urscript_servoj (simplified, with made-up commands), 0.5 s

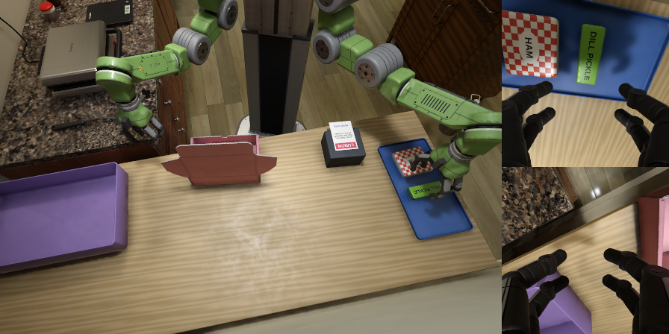R joints 16 -19 91 50 120 151 13, 497 -309 143, 14 0 -99, 0 100 0, 43, tips 19 -29 147, 18 30 147, -18 30 147, -18 -30 146. L joints 48 10 79 18 133 133 -64, 432 572 115, 6 1 -100, 84 54 5, 78, tips 18 47 147, 18 -47 147, -18 -47 147, -18 47 147. Torso joints 713. Base. Camera 866 167 897, -41 -14 -90, -24 97 -4
right: servoj([0.2861, -0.3303, 1.5888, 0.8658, 2.0967, 2.6291, 0.2212])
right: rq_move(167)
right: set_thumb([0.019, -0.029, 0.147])
right: set_index([0.018, 0.030, 0.147])
right: set_middle([-0.018, 0.030, 0.147])
right: set_ring([-0.018, -0.030, 0.146])
left: servoj([0.8345, 0.1820, 1.3856, 0.3108, 2.3276, 2.3143, -1.1091])
left: rq_move(96)
left: set_thumb([0.018, 0.047, 0.147])
left: set_index([0.018, -0.047, 0.147])
left: set_middle([-0.018, -0.047, 0.147])
left: set_ring([-0.018, 0.047, 0.147])
set_torso([0.713])
set_base([0.000, 0.000, 0.0000])

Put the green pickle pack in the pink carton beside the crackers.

right: servoj([0.2864, -0.3281, 1.6034, 0.8523, 2.0879, 2.6386, 0.2127])
right: set_thumb([0.019, -0.030, 0.147])
right: set_middle([-0.018, 0.029, 0.147])
left: servoj([0.9025, 0.3981, 1.1844, 0.2567, 2.2917, 2.3164, -1.3149])
left: rq_move(95)
left: set_thumb([0.018, 0.048, 0.147])
set_torso([0.710])
set_base([0.000, 0.000, 0.0002])
